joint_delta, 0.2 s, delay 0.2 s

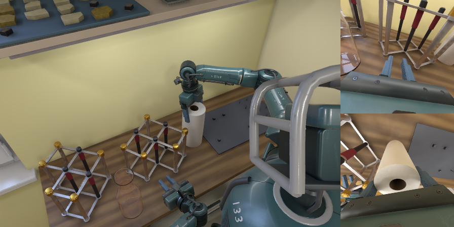R joints 81 65 -78 90 -88 104 32, 436 -392 187, -20 2 -98, -11 -99 0, 93. L joints 54 8 -110 103 -25 -79 -81, 411 -108 59, 87 -38 -31, -40 -92 0, 24. Torso joints 324. Base. Camera 123 308 906, 38 -62 -69, -85 -52 -1

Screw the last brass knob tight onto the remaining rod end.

R499576520654540511583499
